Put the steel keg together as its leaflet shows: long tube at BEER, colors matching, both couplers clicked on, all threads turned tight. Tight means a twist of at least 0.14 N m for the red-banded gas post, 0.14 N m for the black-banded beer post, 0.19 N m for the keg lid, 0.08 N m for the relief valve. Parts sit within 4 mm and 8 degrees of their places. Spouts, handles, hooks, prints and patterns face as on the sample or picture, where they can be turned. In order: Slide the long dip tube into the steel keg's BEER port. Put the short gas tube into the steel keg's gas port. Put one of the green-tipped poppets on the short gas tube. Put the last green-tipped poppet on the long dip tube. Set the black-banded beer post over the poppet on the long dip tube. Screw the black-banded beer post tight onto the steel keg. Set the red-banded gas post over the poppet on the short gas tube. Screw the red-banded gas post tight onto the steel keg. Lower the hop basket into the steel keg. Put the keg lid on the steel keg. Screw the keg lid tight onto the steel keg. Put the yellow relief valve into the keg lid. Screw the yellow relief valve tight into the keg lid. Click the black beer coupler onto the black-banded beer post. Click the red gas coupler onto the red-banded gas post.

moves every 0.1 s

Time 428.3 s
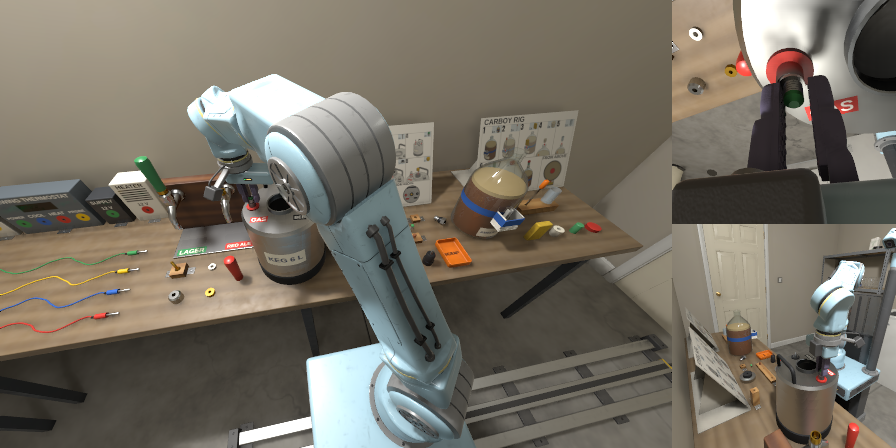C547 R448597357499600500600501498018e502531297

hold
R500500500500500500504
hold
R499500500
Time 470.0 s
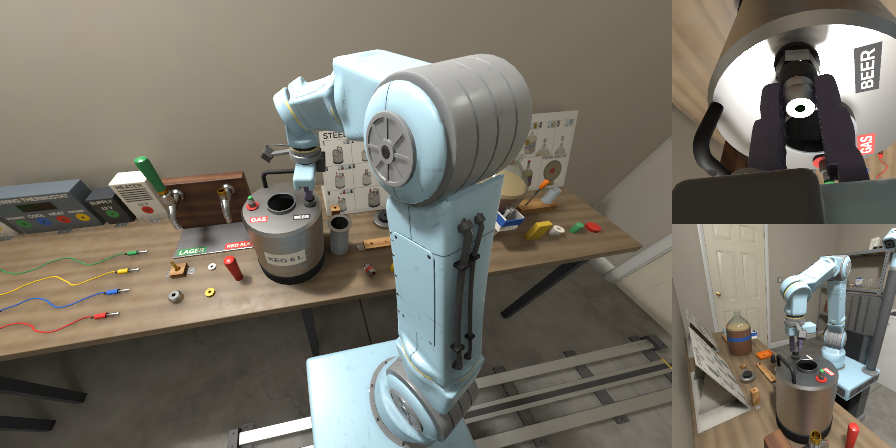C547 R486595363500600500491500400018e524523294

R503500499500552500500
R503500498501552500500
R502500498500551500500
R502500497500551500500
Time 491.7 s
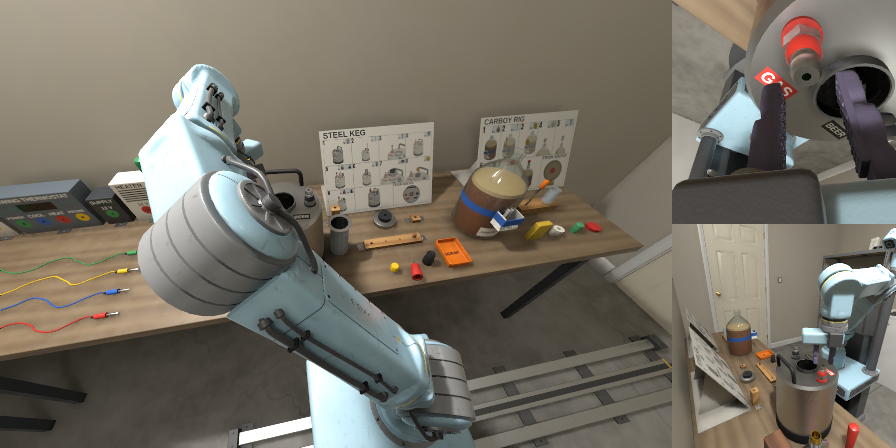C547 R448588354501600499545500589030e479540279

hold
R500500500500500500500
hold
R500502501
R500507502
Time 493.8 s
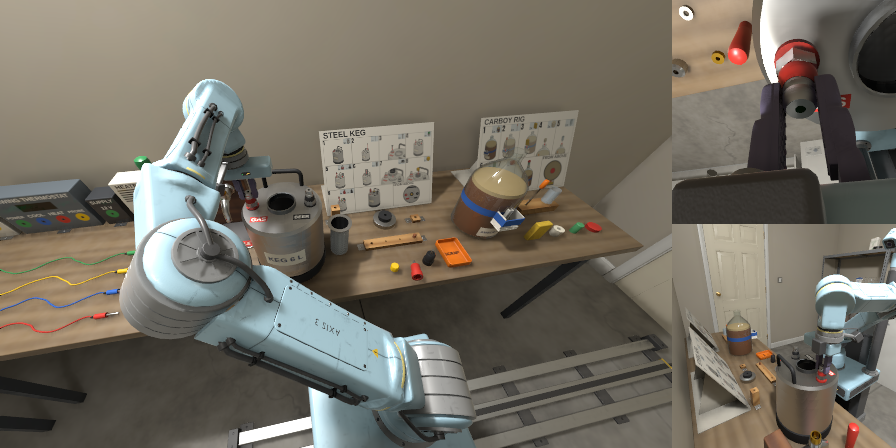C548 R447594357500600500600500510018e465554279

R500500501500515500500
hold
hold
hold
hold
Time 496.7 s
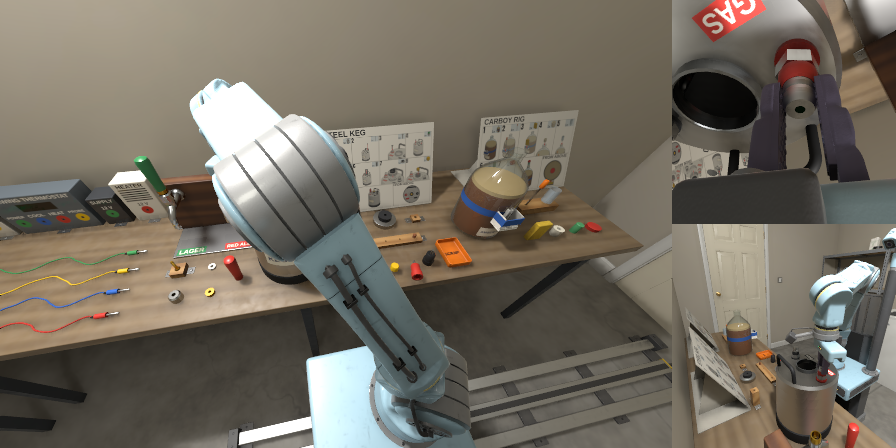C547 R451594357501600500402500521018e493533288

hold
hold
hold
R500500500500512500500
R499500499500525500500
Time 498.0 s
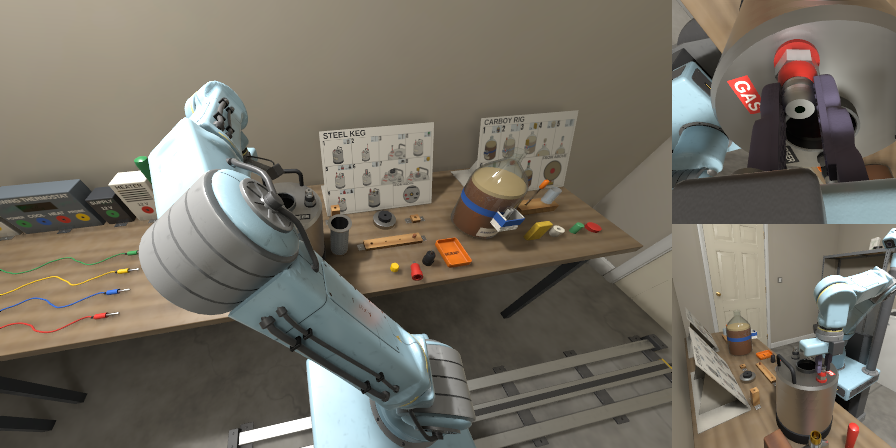C548 R449594355500600499513501599018e478541279

R496500501501550499500
R497500502501550499500
R497500503500551500500
R498500503500549500500
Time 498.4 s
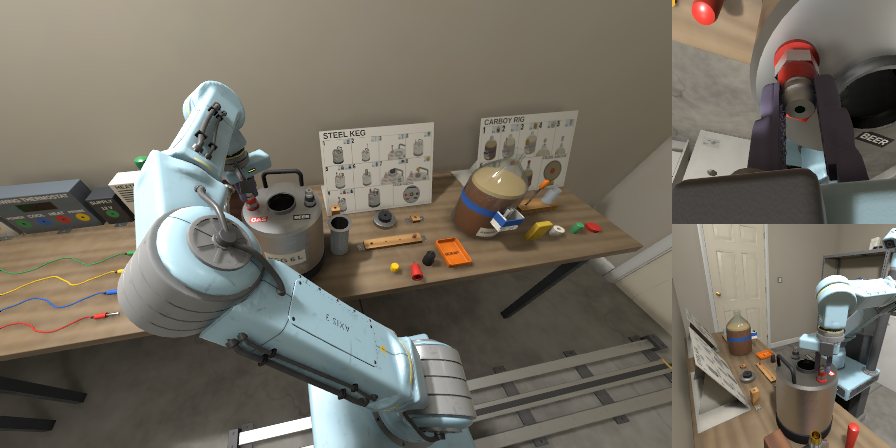C548 R447595356500600499578501562018e469550278

R498500502501539500500
R499500502500528500511
R499500501500515500500
hold
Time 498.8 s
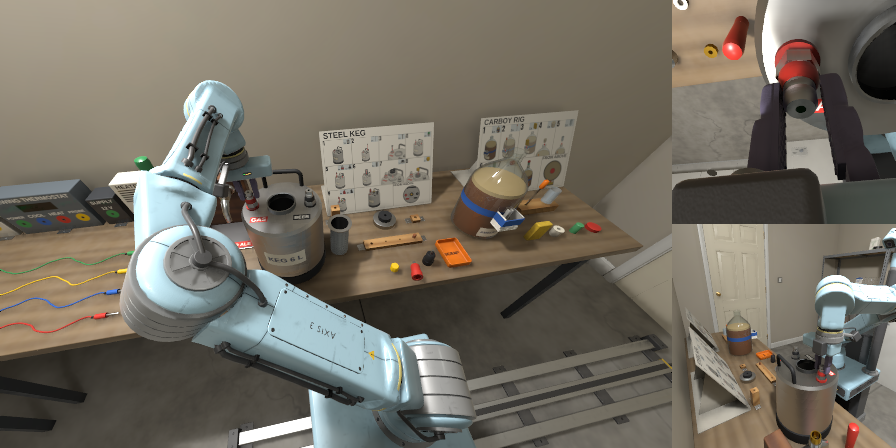C548 R447595357499600500597501523026e463556278

hold
hold
hold
R499500498500488500500
R499500497500475500500
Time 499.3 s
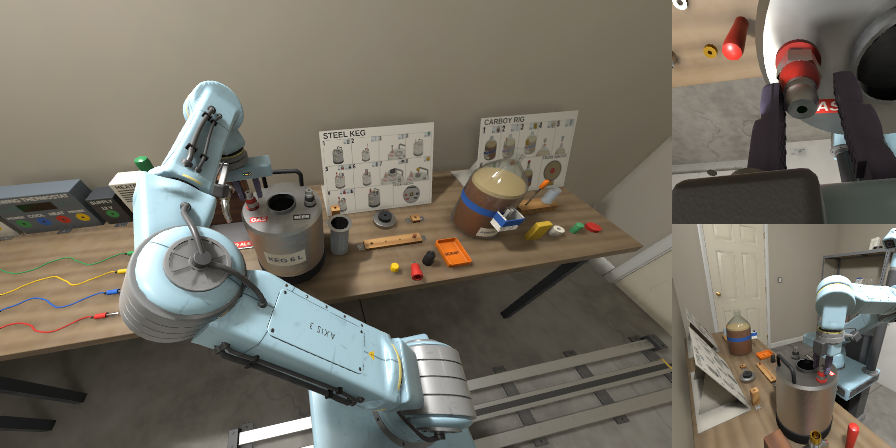C548 R447595356500600500596501529029e464555278

R500499496500463500500
R502500495500454500500
R504500495500450500500
R505500497500450500500
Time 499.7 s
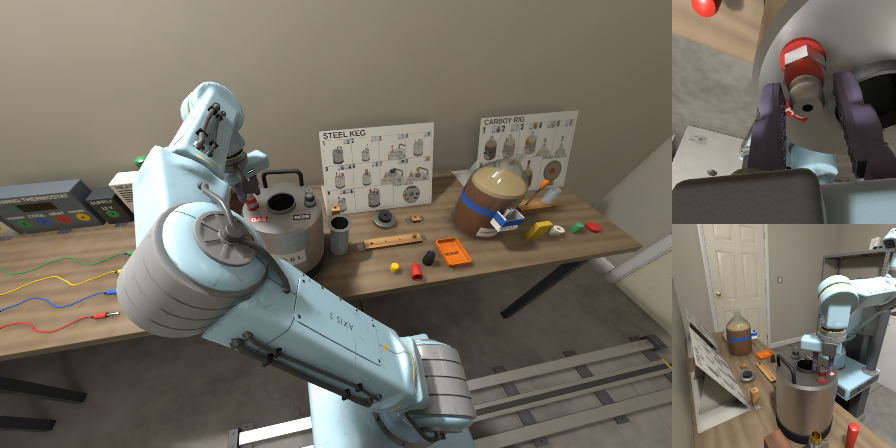C547 R447595354500600499559501581029e473546277

R505499498500450500500
R506499499500450500500
R506500500500449500500
R506500501500450500500
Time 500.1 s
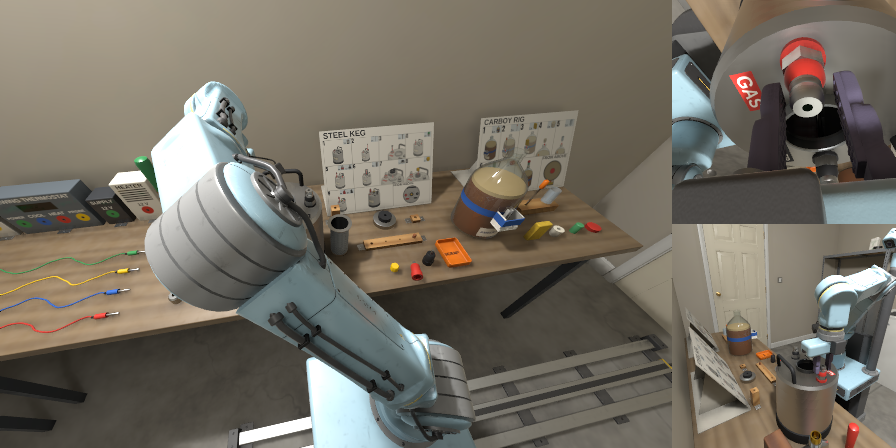C547 R450595354500600499486501599029e483538280

R505500502500450500500
R505500503500450500500
R504500505500449500500
R503499505500451501500
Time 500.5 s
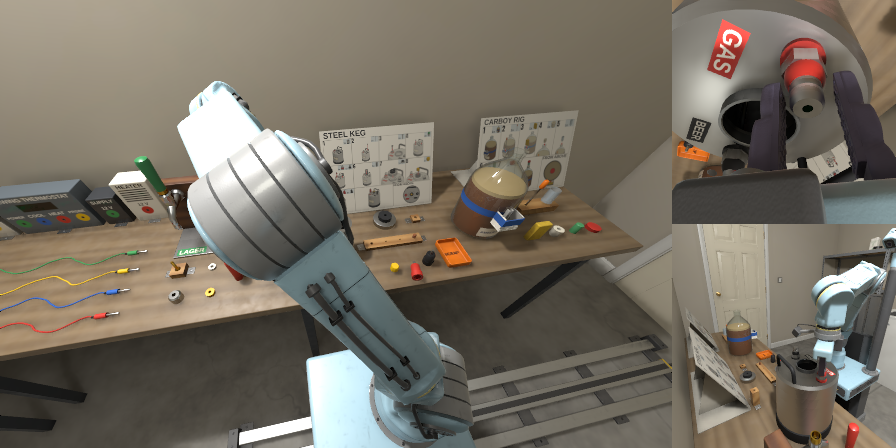C547 R452595355501600500421501562029e490534285

R500500505500460501500
R498500504500472500471
R498500502500485500500
hold
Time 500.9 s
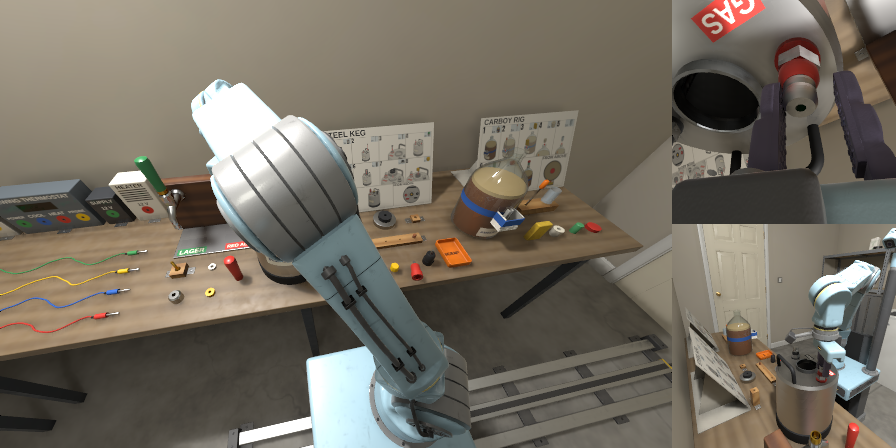C547 R452594357500600500402500521029e493533287

R499500500500500500500
hold
hold
hold
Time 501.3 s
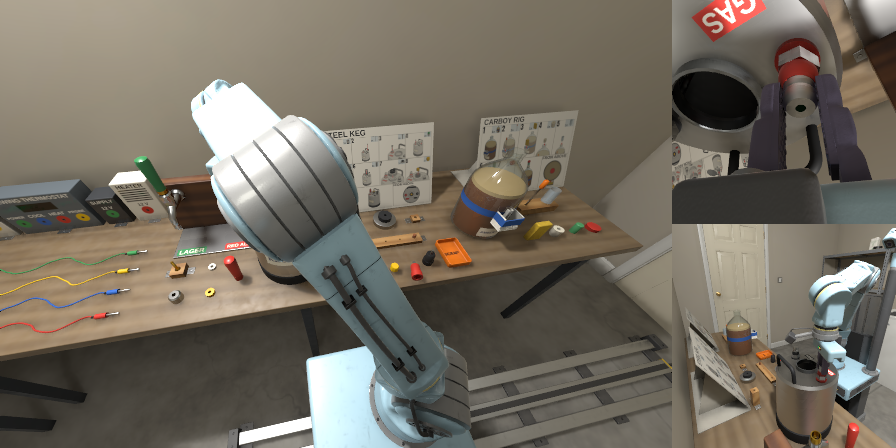C547 R452594357500600500402500521019e493533288

hold
hold
hold
hold
hold
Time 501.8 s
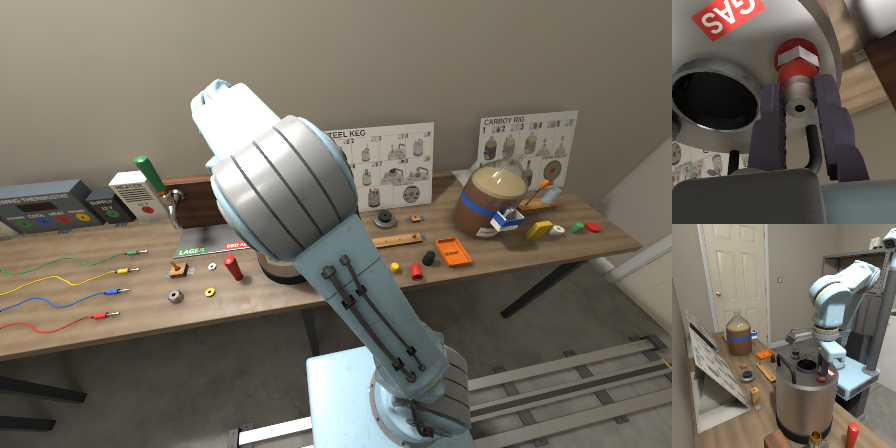C547 R451594357500600500402500521018e493533288

R500500499500512500500
R499500498500525500500
R499500497500537500500e492504494
R498500497500546500500
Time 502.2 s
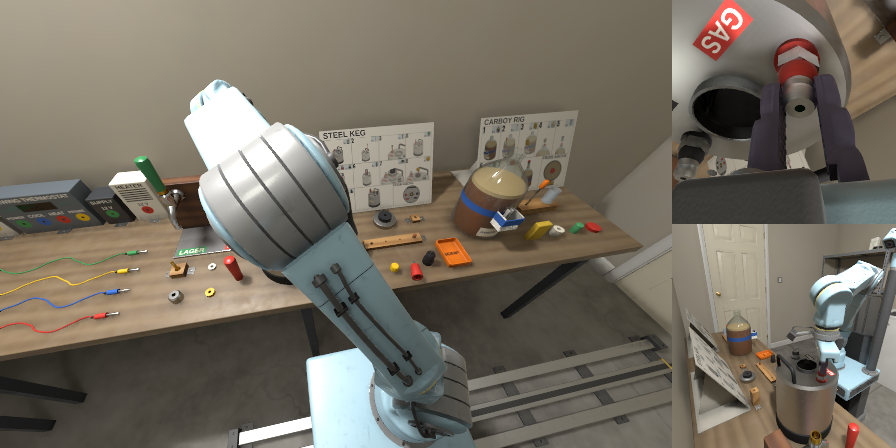C547 R451594356500600500415500552018e491534286

R497500497500550500500
R496500498500551500500
R496500498501551500500
R496500499501550500500
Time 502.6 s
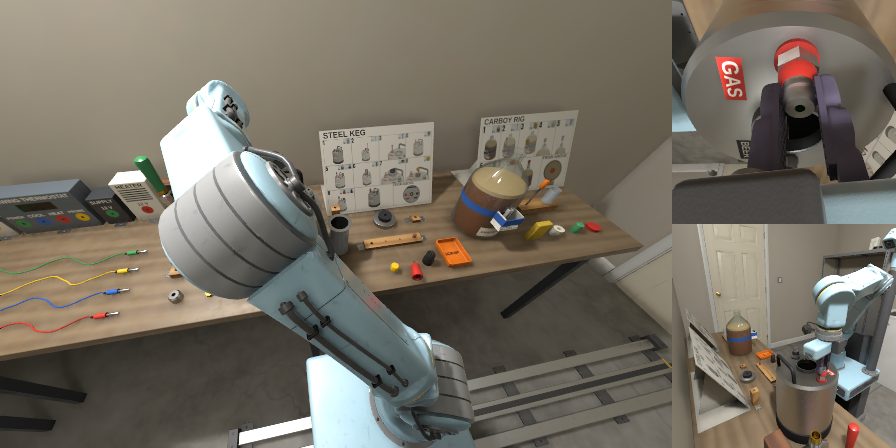C548 R450594355500600500475500597018e483538281

R496500500500550500500e481513493
R496500501500550500500
R496500501500551500500
R496500502500550500500
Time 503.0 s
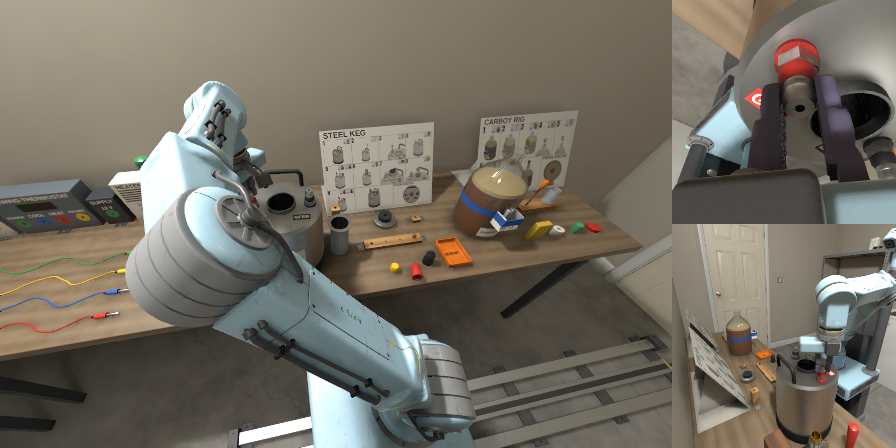C548 R448595355500600500549501587018e474545278

R497500503500550500500
R497500503500549499500
R498500503500540499500
R499500502501528500511
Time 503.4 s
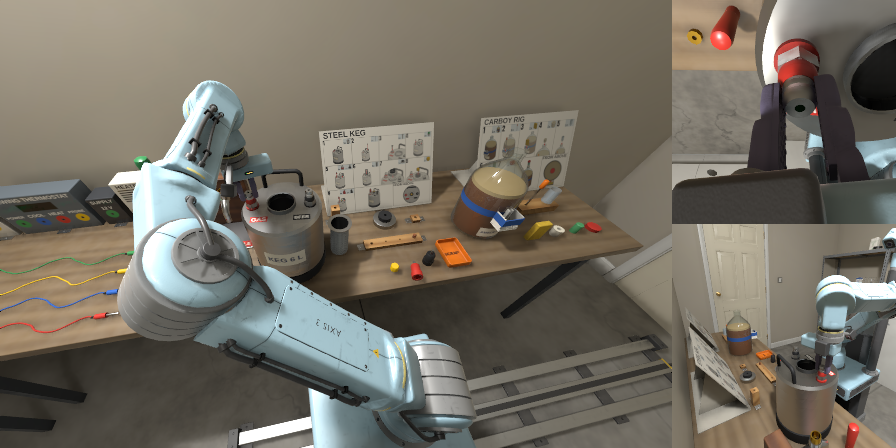C548 R447595356500600499594501535018e465554278

R499500501501515500500
R500500501500505500500
R501500501
hold
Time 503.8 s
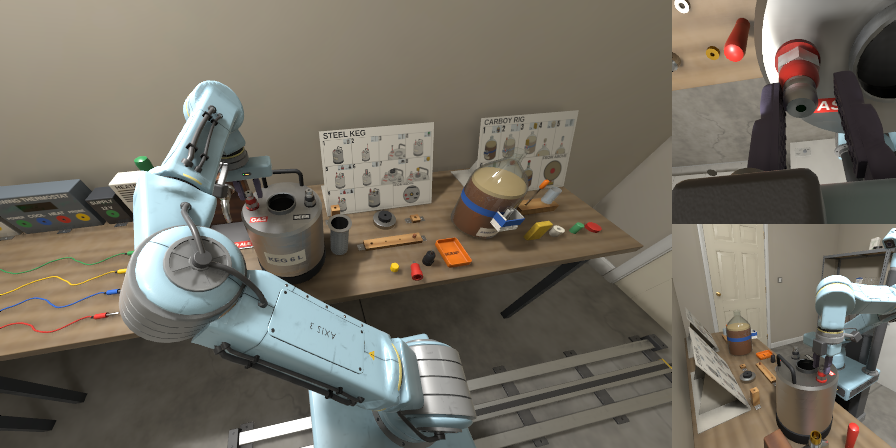C547 R447595357499600500598501522029e464556278

hold
R499500499500488500500
R498500497500475500500
R500500495500463500500
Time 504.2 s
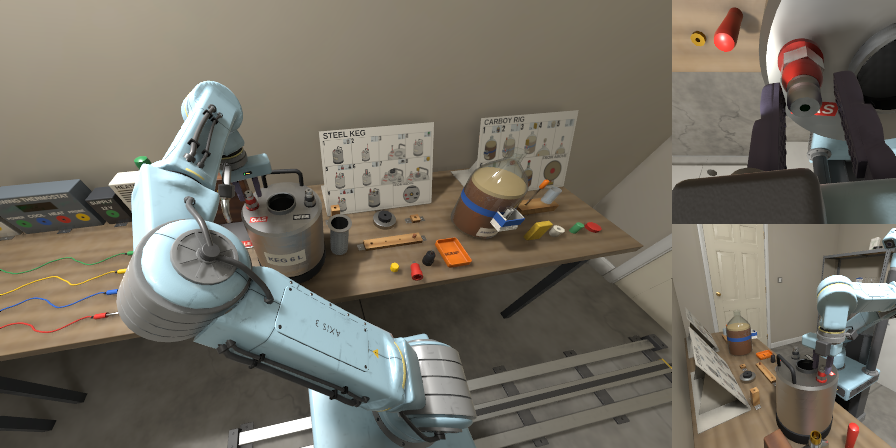C547 R446595356499600500589501546029e466553278

R502500495500454499500
R504500496500450500500
R505500497500450500500
R505500498500449500500
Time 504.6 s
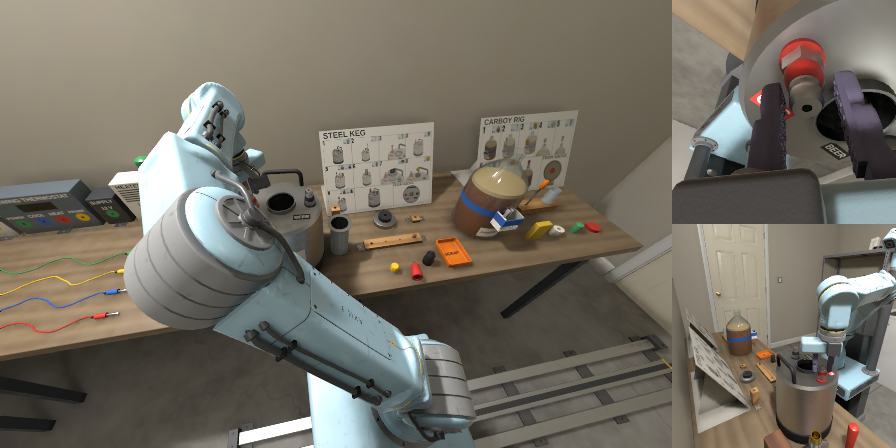C547 R448595354500600500533500594029e476543278

R505500499500450500500
R506500500500450500500
R506499501500450500500
R505499502500450500500
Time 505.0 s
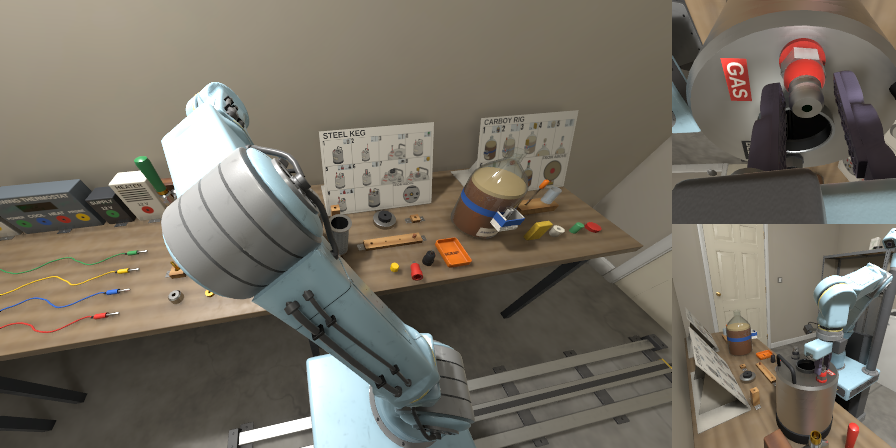C547 R451595354500600500458500591029e485536281

R505500503500450500500
R504500504500450500500
R503500505500451500500
R501500505500460500500
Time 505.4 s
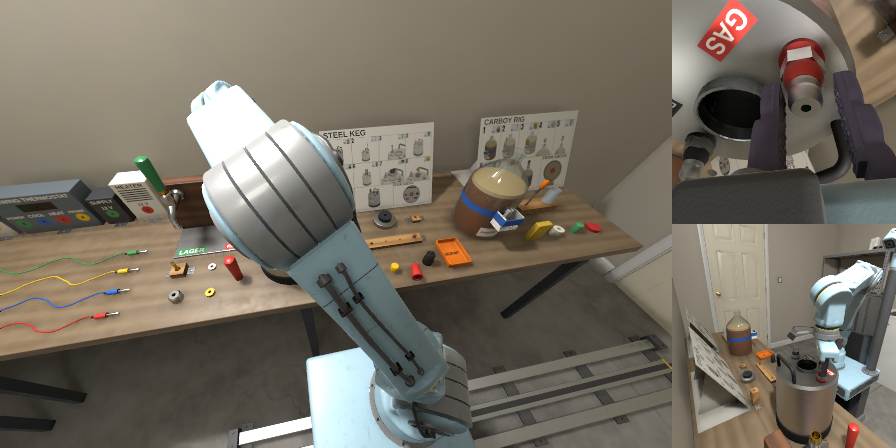C547 R452595356500600500408500540029e492533286

R498500504500472500471
R497500502500485500500
hold
hold
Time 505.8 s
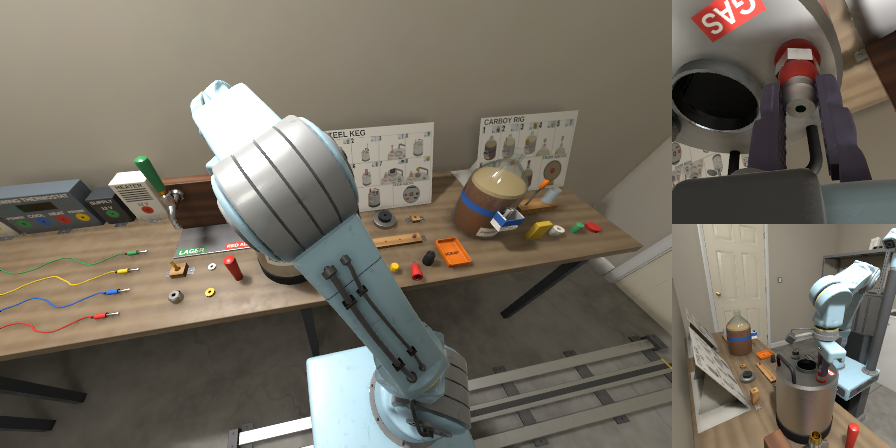C547 R452595357500600500402500521019e493533287

R500500500500500500500
hold
hold
hold
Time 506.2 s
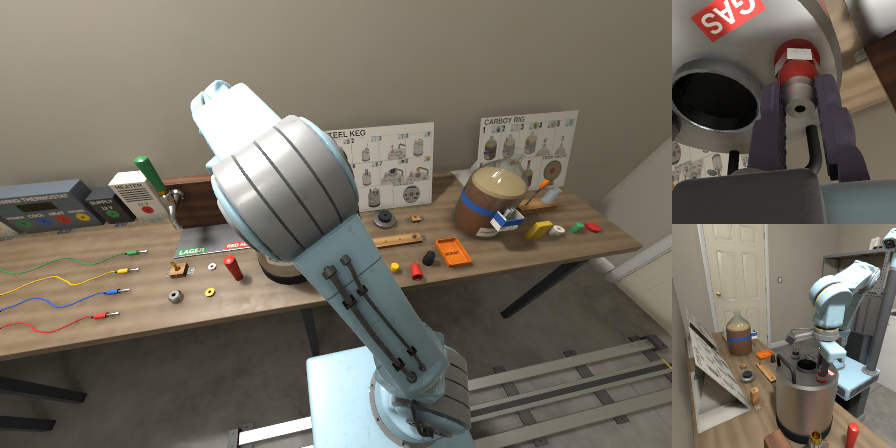C547 R452595357500600500402500521018e493533287

R499500499500512500500
R499500498500525500500
R499500497500537500500
R498500497500546500500e489505492
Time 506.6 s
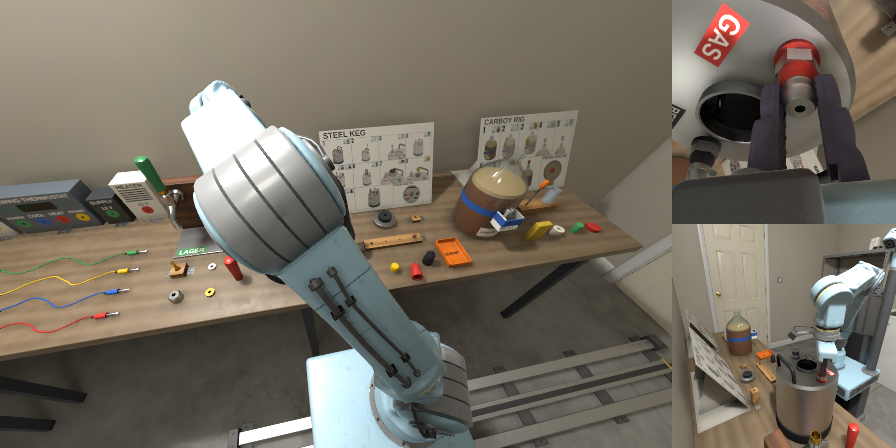C547 R451595356500600500420500560018e490534285

R497500497500550500500
R496500498500551500500
R496500498500550500500
R496500499501551500500
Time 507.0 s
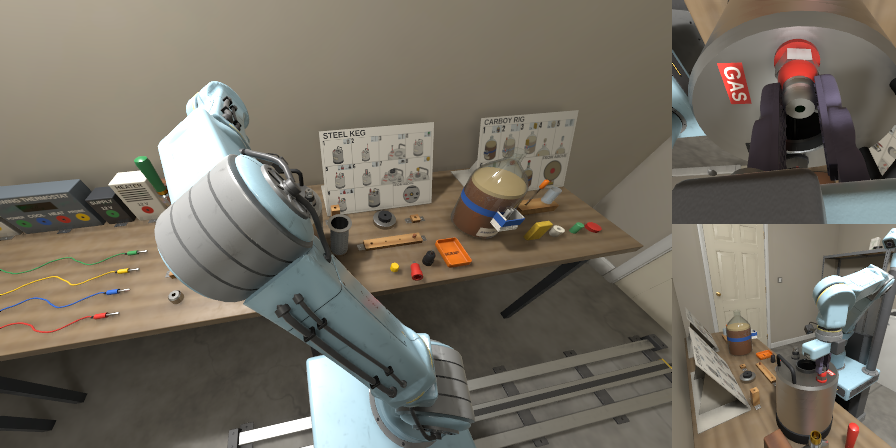C548 R450595355500600499484501599018e483538281

R496500500501551500500
R496500501501550500500
R496500502501551500500
R496500502501550500500
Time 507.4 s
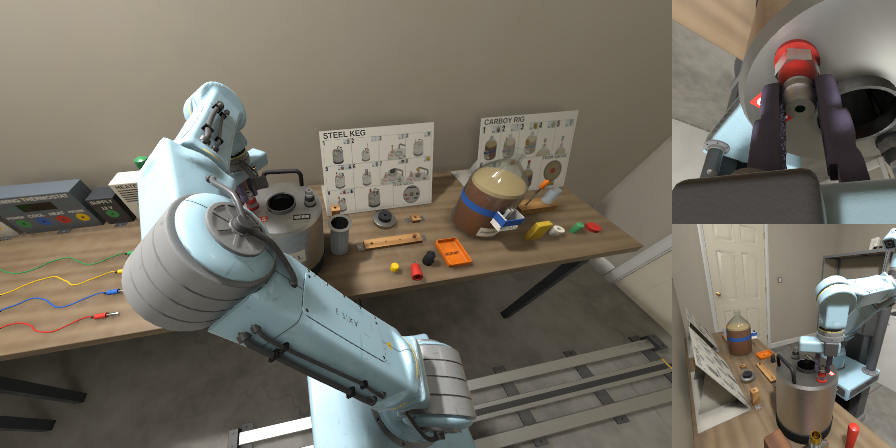C548 R448595355500600499557501582018e473545278

R497500503501550500500
R497500503501548500500
R498500503500539500500
R499499502500529500511
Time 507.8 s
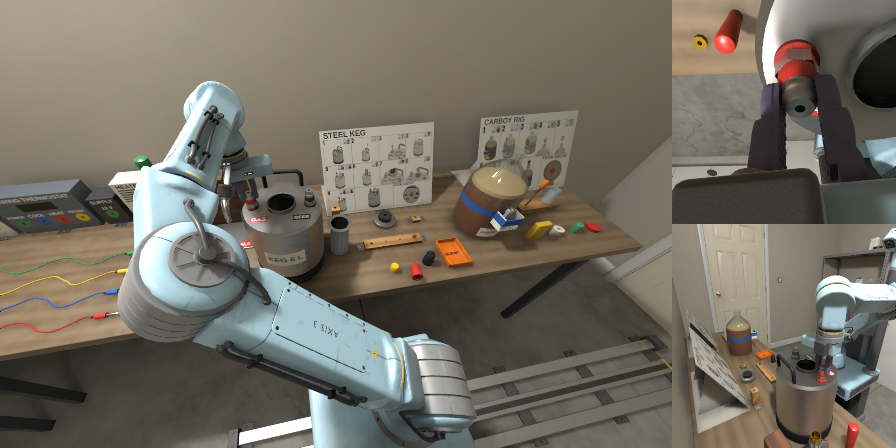C548 R447595356499600499595501530018e465554278

R499499501501515500500
R500500501
hold
hold
hold
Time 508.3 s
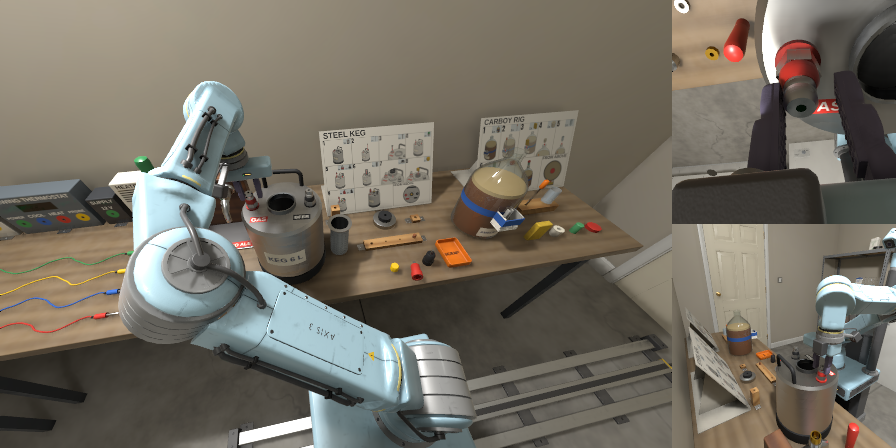C547 R447595357499600500597501523029e463556278

R499500498499489499500
R498500497499475499500
R500500496500463500500
R502500495500454501500
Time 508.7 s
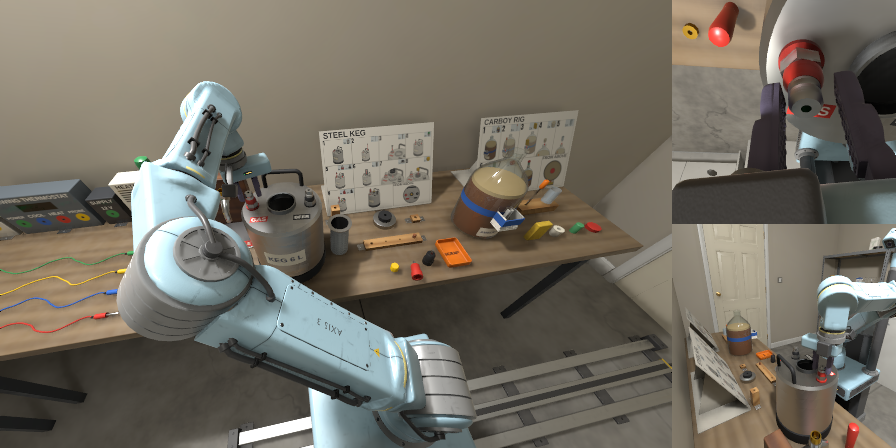C548 R447595355500600500584500554029e468551278

R504500495500450500500
R505500497500449500500
R505499498500450500500
R506499499500450500500
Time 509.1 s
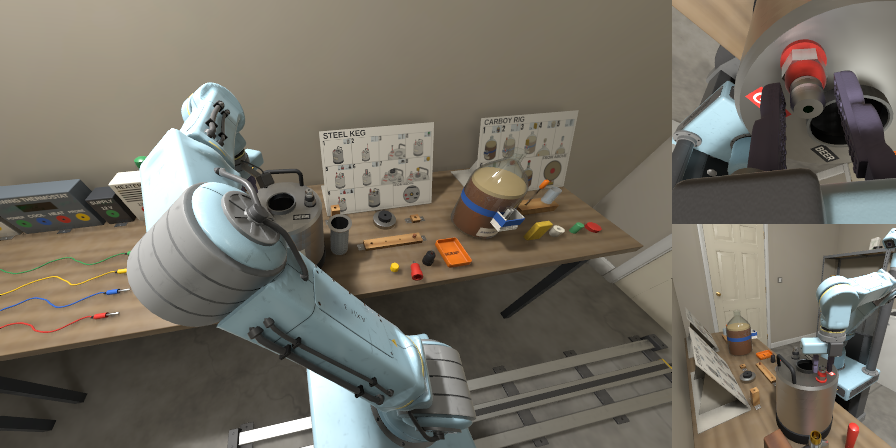C547 R448595354500600500524500597029e478541279

R506500500500450500500
R505500501500450500500
R505500502500450500500
R505500503500450500500
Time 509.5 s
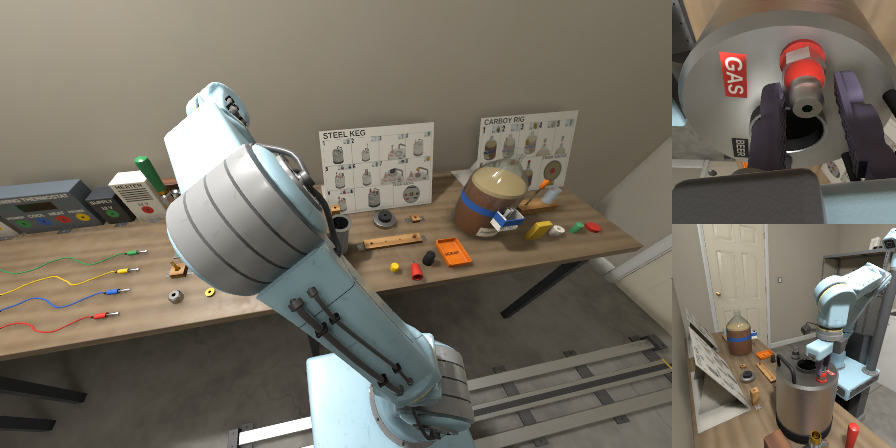C547 R451595354500600500450500586029e487535282

R505500504500450500500
R504500505500451500500
R500500505499461500500
R497500504499471500471
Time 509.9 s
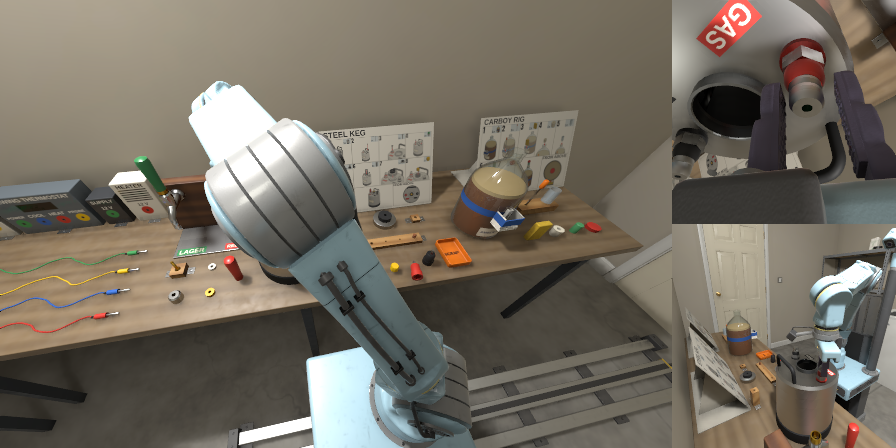C547 R452595356501600500406501534029e492533287

R497500502500485500500
hold
hold
R500499500500500501500
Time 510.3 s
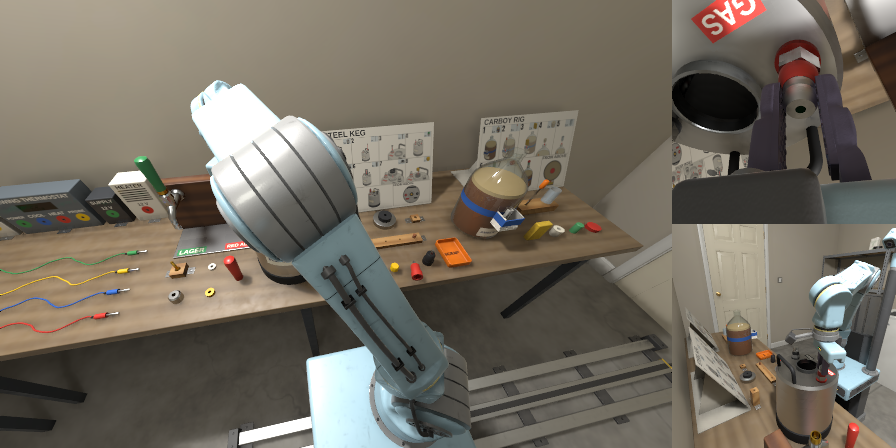C547 R451595357501600500402501521018e493533288

hold
hold
hold
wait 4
R500498499500512500500
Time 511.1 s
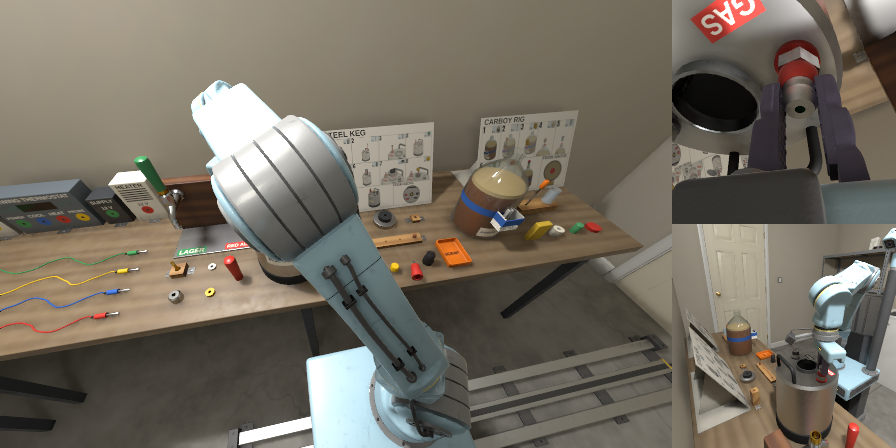C548 R452595357500600500402500521018e493533287

R499499498500524500500
R499499498500532500500e486506490
R499498497500537500500
R498499497501541500500
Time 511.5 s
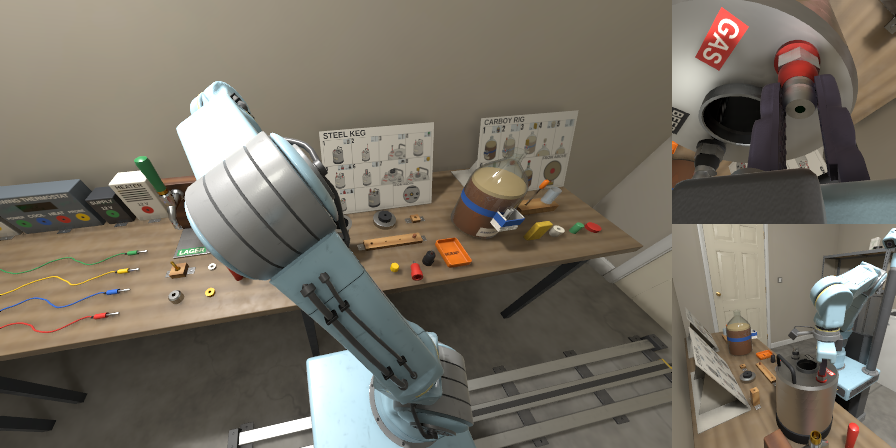C548 R451595356500600500421500562018e488535284

R497499498501546500500
R497498498500549500500
R496498499500550500500
R496499499501550500500
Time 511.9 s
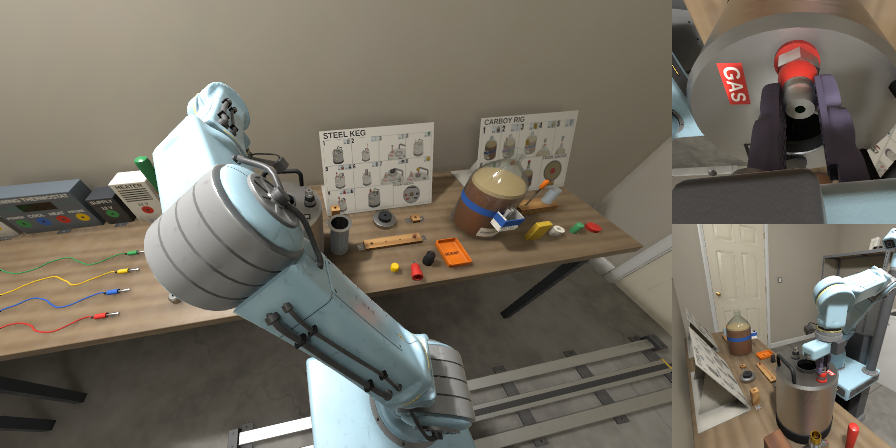C548 R450595355500600499482501598018e480540280

R496499500501551500500
R496498501500551500500
R497498502500551500500
R497499502501550499500
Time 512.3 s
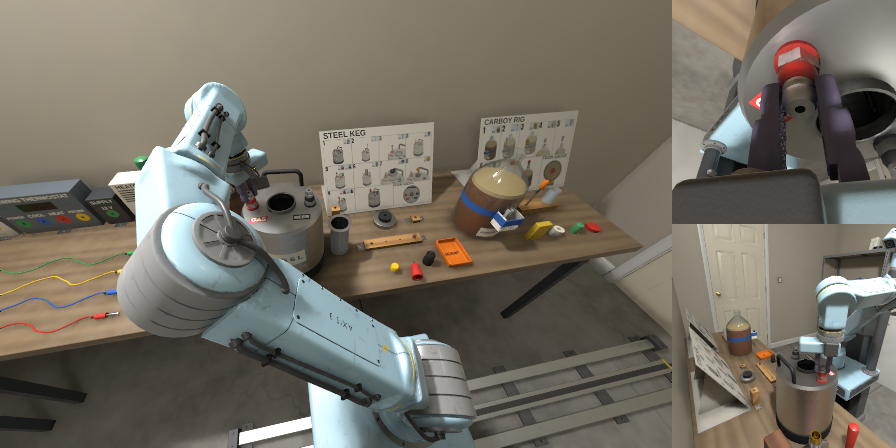C548 R448595355499600499556501583018e470549277

R497498502500550499500
R498498503500545500500
R499498502500535500500
R500498502500523500511
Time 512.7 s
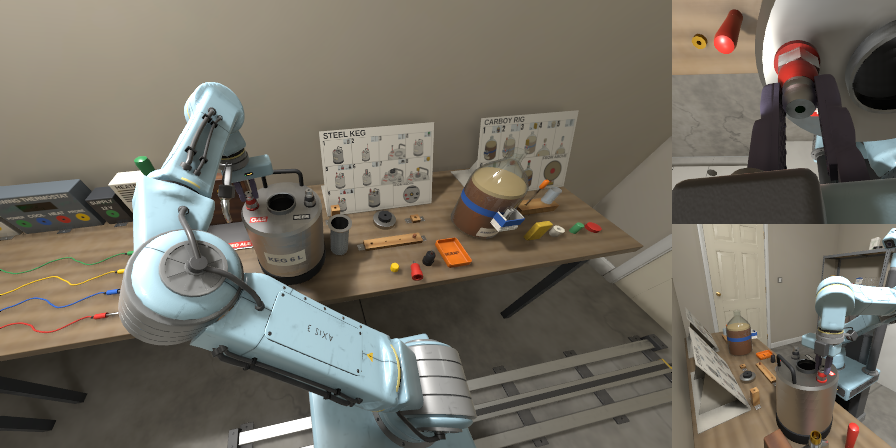C548 R447595356499600500595501531018e462558278

R500498501500511499500
hold
hold
R501501500500499500500
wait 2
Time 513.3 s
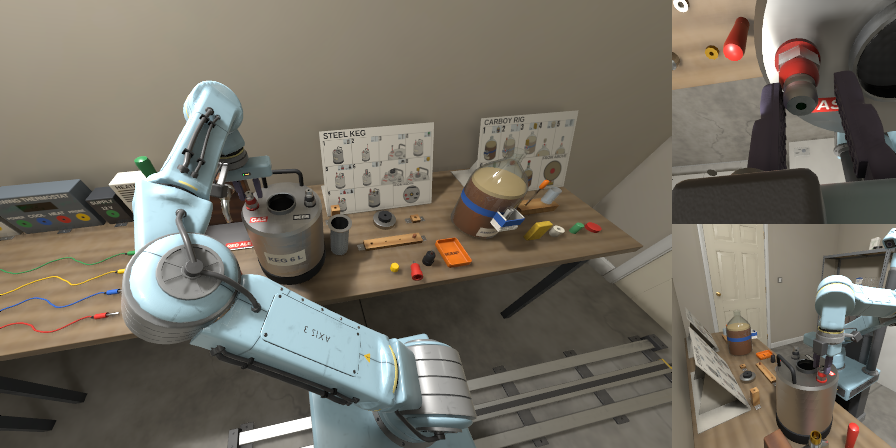C547 R447595357500600500597500522029e461559278

R500500499500488500500
R499500497500475500500e507490496
R500500495500463500500
R501501495500454500500
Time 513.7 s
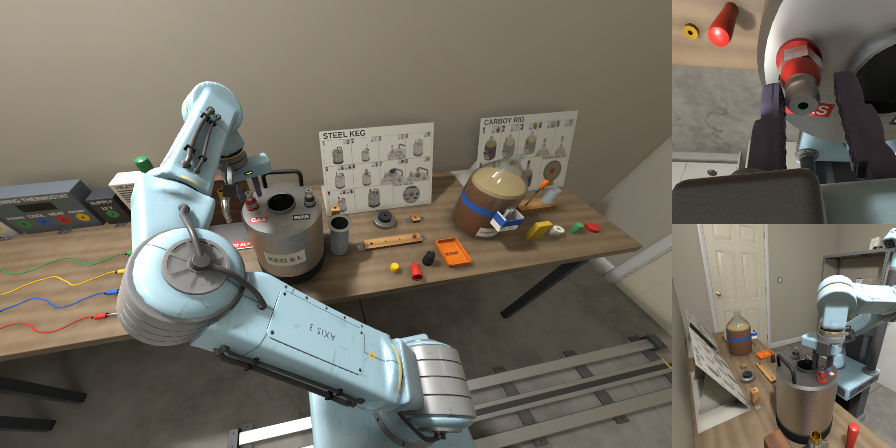C547 R447595355500600500584500554029e465555277

R504500496500450500500
R505499497500450500500
R505499497500450500500
R506500499500450500500
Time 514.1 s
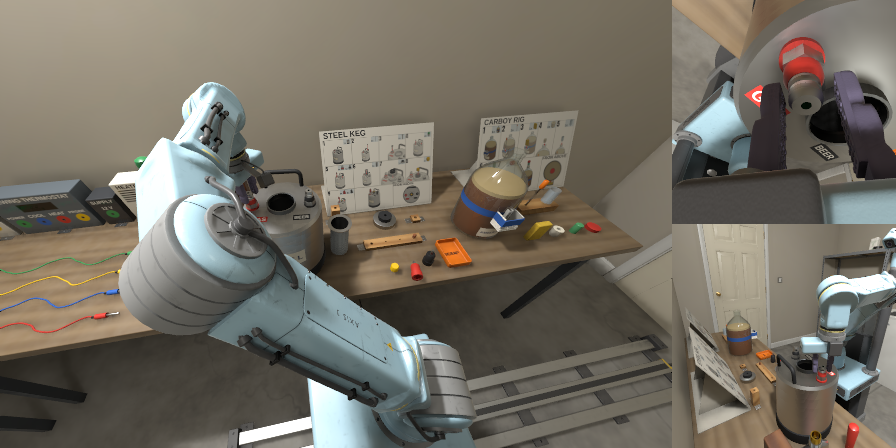C547 R449595354500600499524501597029e475544277

R505500500500450500500
R505500501500450500500
R505500502500450500500
R505500503500450500500
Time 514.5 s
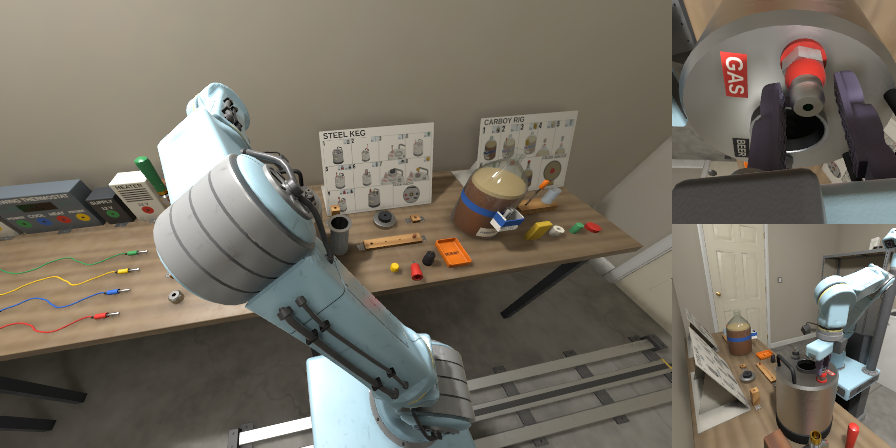C547 R451595354501600500450500587029e485537281

R505499504500450500500
R503499505500451500500
R500500505500460500500
R498500504499472500471
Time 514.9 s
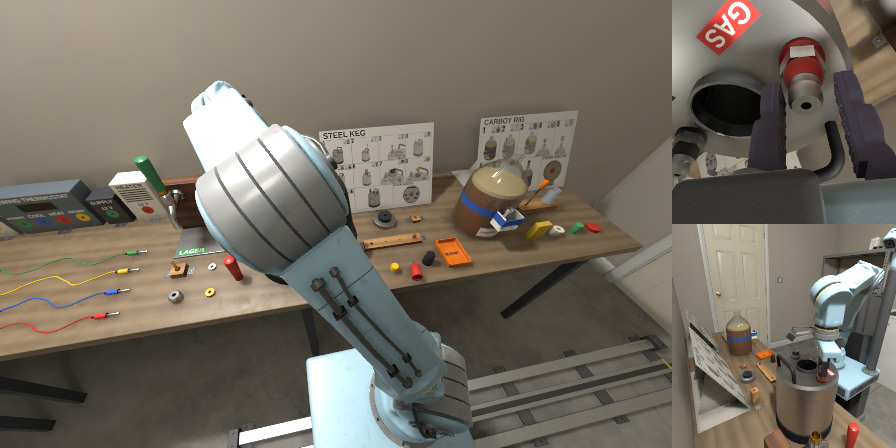C548 R452595356501600500406500534029e491534285

R498500502499485500500
hold
hold
hold
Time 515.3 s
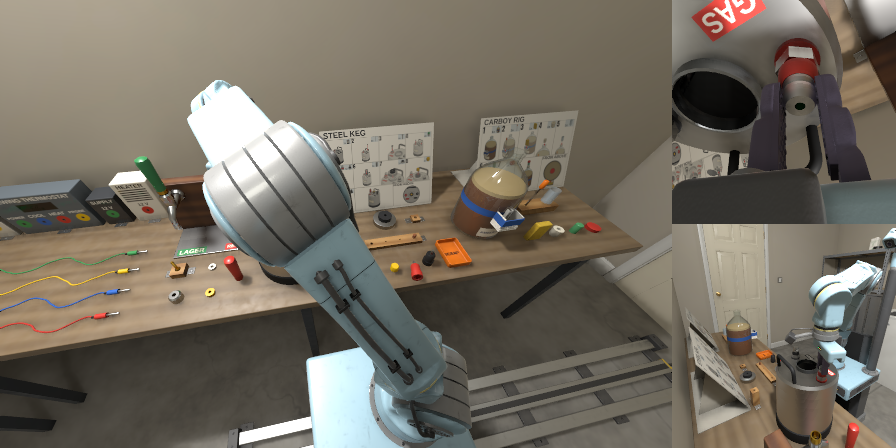C547 R451595357501600500402501521018e491534287

hold
hold
hold
R500500499500513500500
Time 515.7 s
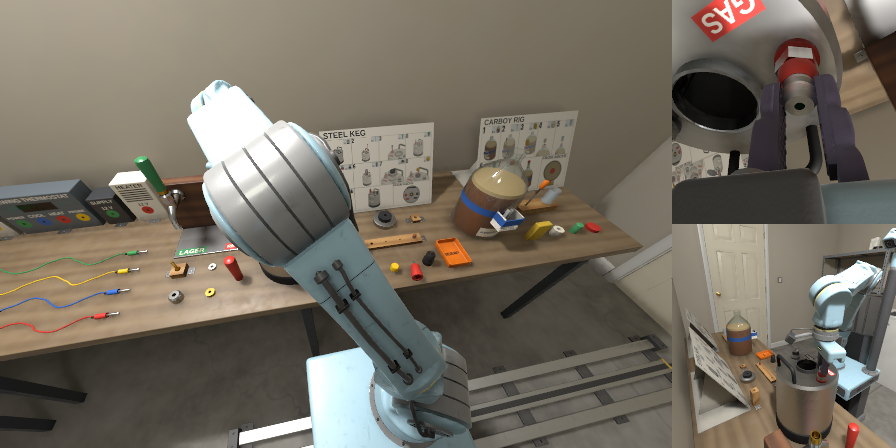C547 R451595357501600500402501521018e491534287

R500500498500527500500
R499500497501540500500
R498500496501550500500
R497500497501554500500
